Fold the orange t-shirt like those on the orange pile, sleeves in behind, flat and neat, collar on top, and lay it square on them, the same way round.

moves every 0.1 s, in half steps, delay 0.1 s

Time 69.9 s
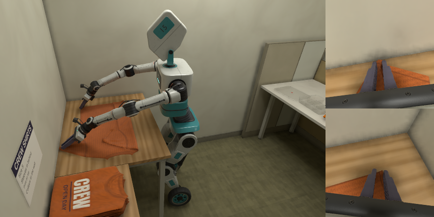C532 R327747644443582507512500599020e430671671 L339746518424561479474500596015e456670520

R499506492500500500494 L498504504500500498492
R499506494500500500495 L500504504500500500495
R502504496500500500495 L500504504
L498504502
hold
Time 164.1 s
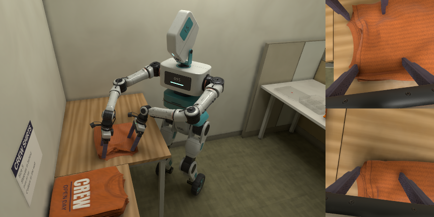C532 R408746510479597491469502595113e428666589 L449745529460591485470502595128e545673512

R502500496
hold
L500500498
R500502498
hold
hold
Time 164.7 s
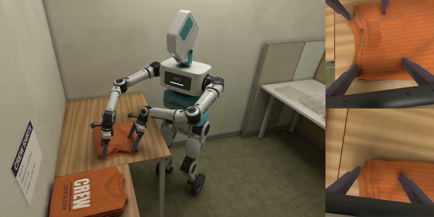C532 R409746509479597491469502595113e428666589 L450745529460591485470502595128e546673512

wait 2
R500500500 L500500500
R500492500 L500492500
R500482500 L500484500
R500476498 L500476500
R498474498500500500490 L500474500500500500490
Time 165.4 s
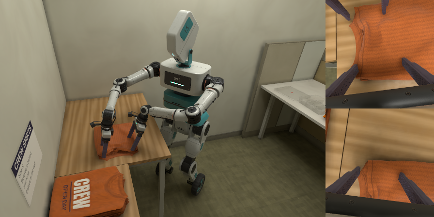C532 R409742509479597491469502595113e427665589 L450742528460591485470503595128e546671511

R500478498 L503478494504500502487
R500486496500500502476 L509486485506500501470
R499488494501500506500 L514488479508500503500
R499486494503500506470 L516488478510500503460
R499484492503500506500 L518488476512500503469
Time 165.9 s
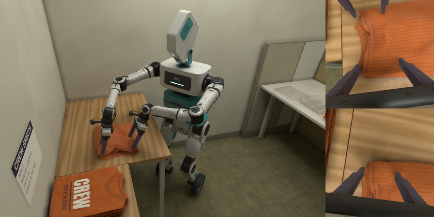C532 R408738508476597492469501595074e428662588 L453737524459591491470496595090e552670507

R499486492503500506486 L516488474512500503473
R499486494503500506500 L516486476511500505500
R499486494501500506490 L516488478510500503488
R497486494501500506500 L514488479510500503500
R499490494501500506500 L510490481508500503500
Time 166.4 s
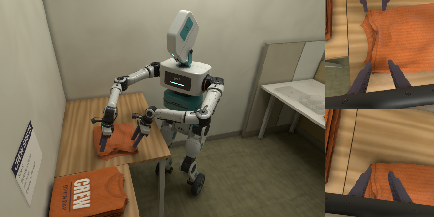C532 R408734506471595493469497595050e430660585 L457734518456590500470485594051e561670503

R500494496 L507494489
hold
hold
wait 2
R496500504502502500500 L496500502 B500500502
R495500507 L496500504 B500500505
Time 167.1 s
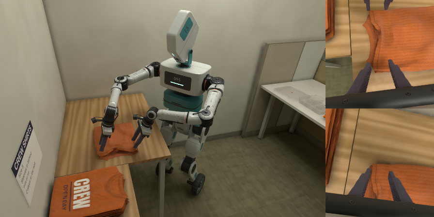C532 R408733505469595494470497595050e431660584 L458733517455589502470483594051e562670503

R495500507 L496500504500502500500 B500500508
R493500511500502500500 L493500507 B500500510
R489500515500504500500 L489500509500502500500 B500500513
R484500520500504500500 L485500512500504500500 B500500516
R480500522500504500500 L483500514500506500500 B500500518
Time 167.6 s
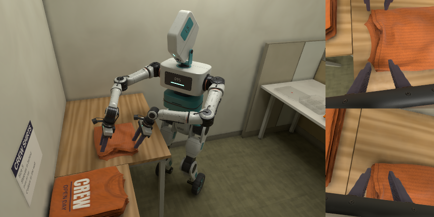C532 R410733503470595494468496595050e430660582 L459733515455589501468483593051e565670505

R478500526500506500500 L480500518500506500500 B500500520
R475500531500506500500 L478500520500506500500 B500500521
R471500533500508500500 L476500520500506500500 B500500522
R470500537500508500500 L472500523500508500500 B500500522
R468500539500508500500 L470500525500508500500 B500500521
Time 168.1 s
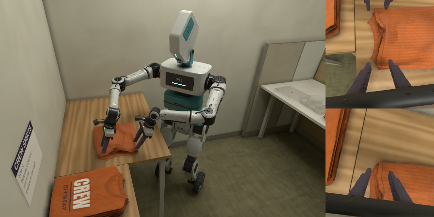C532 R412733501469595493467496594050e426659580 L461733513455589500466483593051e567671509

R468500539500508500500 L470500525500508500500 B500500521
R468500537500508498500 L472500525500508500500 B500500520
R469502535500508498500 L474500523500508500500 B500500518
R471502535500508500500 L474500521500508500500 B500500516
R473500533502508500500 L474500521500506500500 B500500514
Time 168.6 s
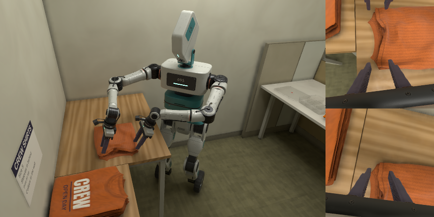C532 R412733501470595492466497594050e421659580 L461733514455589500467483593051e566671514

R477500528502506500500 L478500518500506500500 B500500511
R478500524500504500500 L481500516500506500500 B500500508
R482500522500504500500 L485500514500504502500 B500500504
R488500517500504500500 L487500511500504502500
R491500513 L491500507
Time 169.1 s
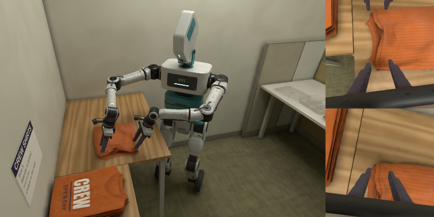C532 R409733504470595493468497595050e418659582 L459733516455589501469483593051e564671517

R493500507500502500500 L494500505
R496500502
hold
hold
R500508496504500500500 L498508498
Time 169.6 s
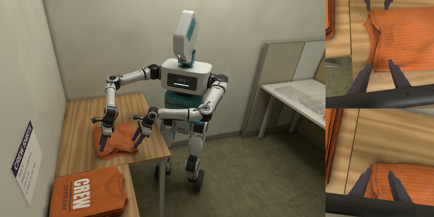C532 R408733505470595494470497595050e418659583 L458733516455589502469483594051e564671517

R499516490506500501500 L496516496
R501522486508500503500 L493520495
R501522486510500503500 L493520495
R500522484510500501500 L493522495
R499522486510500501500 L495522492500502500500
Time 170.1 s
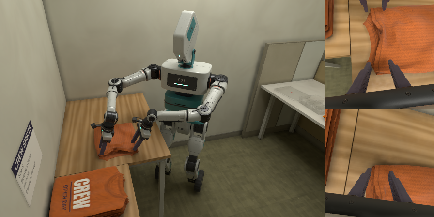C532 R408738502469595502470488595050e424662574 L456738515455589502469483594051e562673519

R499520488508500503500 L495520492
R499518488506500503500 L494516497
R499514492504500502500 L496512498
R500510498 L500510498
R500510500 L502512498
